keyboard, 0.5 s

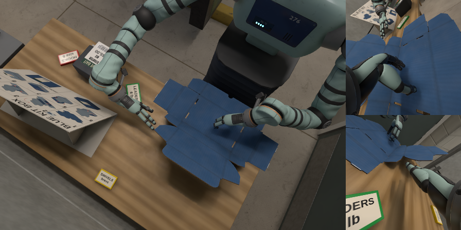R -100 837 265, 14 98 -13, 73 -19 -65, 25, tips 47 87 63, 22 120 81, 4 129 86. L 237 841 230, 0 100 0, 100 0 6, 57, tips 13 -4 104, 17 -74 105, 3 -74 105. Base. Camera 1732, 4 95 30, 100 -4 0

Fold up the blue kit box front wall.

R> d61 r8 w106 e6 L> a9 f3 s35 e27
